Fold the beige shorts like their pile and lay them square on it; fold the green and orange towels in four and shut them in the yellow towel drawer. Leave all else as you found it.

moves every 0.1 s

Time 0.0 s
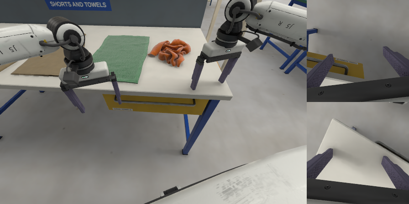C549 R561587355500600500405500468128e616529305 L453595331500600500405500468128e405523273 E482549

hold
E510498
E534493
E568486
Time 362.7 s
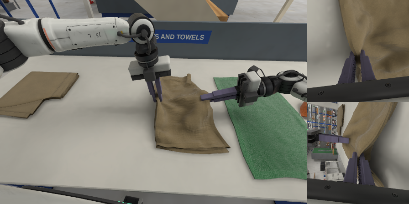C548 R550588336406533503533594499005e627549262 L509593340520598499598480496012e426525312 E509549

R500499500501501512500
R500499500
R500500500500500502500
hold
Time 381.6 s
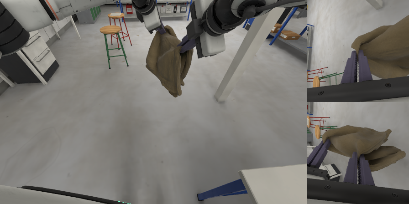C548 R527551364477568569521573435004e601489272 L514550406535565567524563426005e433516312 E509549

R501500500500501500500 L501499500 B510499446
B511499442
B511500438
L500500500 B511500434
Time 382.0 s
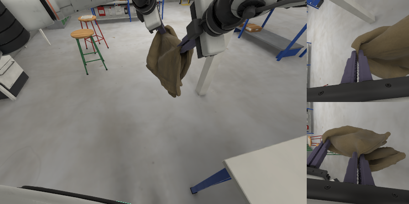C549 R528551364478568569521573435004e600489271 L514550406535565567525563426005e433516312 E509549

B512499430
R501499499 B513499427
B514499424
L501499500 B514499422
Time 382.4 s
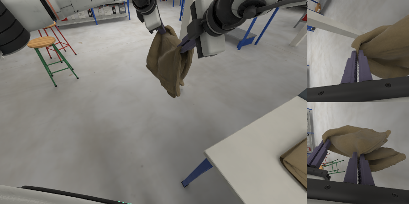C549 R528551364478568569521573435004e602489269 L514550406535565567525563426005e436516315 E509549

B514499420
B514499418
B515499417
B515499416
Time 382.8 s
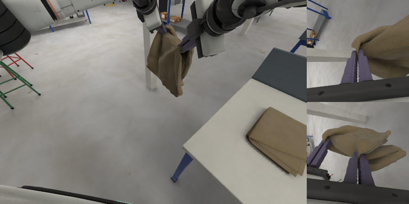C548 R528551364478568569521573435004e601489271 L514550406535565567525563426005e434516312 E509549

B515499415
B515499414
B516499414
B515498414
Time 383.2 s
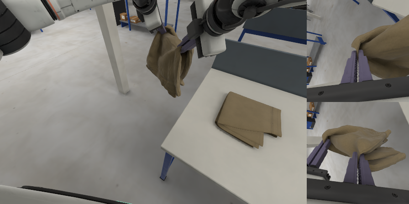C548 R528551364478568570521573435004e601489271 L514550406535565567525563426005e434516312 E509549

B515498415
L500499499501501501500 B515499417
L500499499 B515499418
L499500500500500500500 B514499420
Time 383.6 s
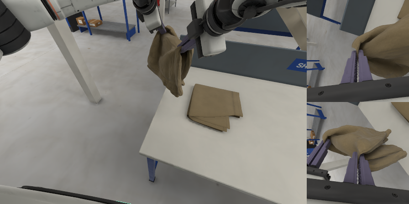C549 R528551364478568569521573435004e601489271 L514550406534565567524563426005e434516312 E509549

B514499422
B513499424
B513499427
B512499430
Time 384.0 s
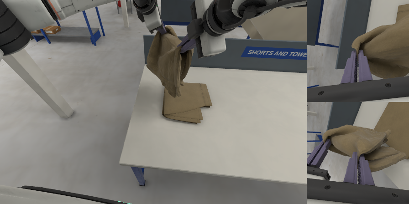C549 R528551364478568569521573435004e601489271 L514550406534566567524563426005e434516312 E509549

B512500434
B511500437
B510499441
L499499500 B510499445
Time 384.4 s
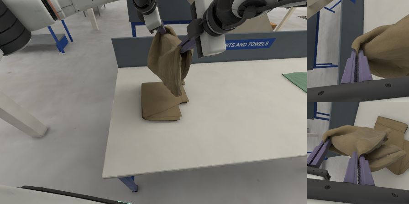C549 R528551364478568569521573435004e601489271 L514550406534566567524563426005e434516312 E509549

B509500450
R499500500 L499499500 B508500455
B507500459
L499499499 B507500464
